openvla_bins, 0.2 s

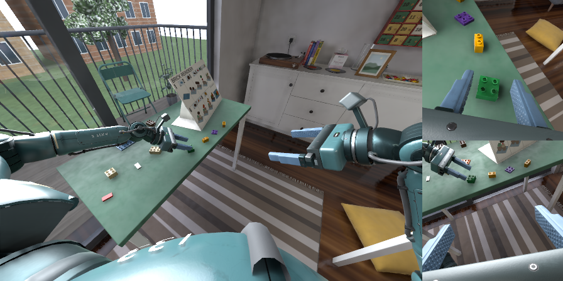R 199 10 373, -54 0 84, 73 -49 47, 110. L -109 14 635, 76 22 62, 39 61 -69, 52. Base. Camera 483, 0 -75 -67

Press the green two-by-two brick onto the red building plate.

128 128 128 128 128 128 255 128 129 129 128 128 128 120 128 128 128
